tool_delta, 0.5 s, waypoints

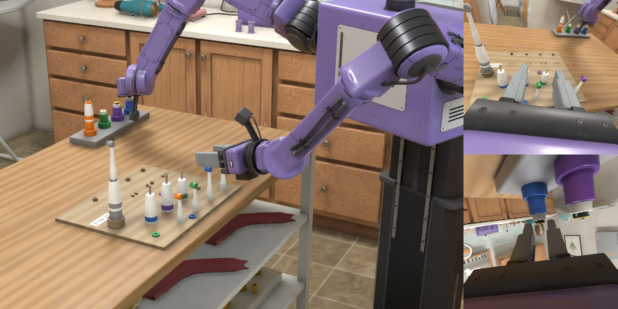R -296 651 2110, -26 42 87, -96 0 -29, 23. L -43 584 1447, -71 25 66, 68 1 73, 42. Base. Camera 742, 0 37 93, 100 0 0

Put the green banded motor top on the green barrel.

R499502454499510463523 L501500488499500500500 B500500500
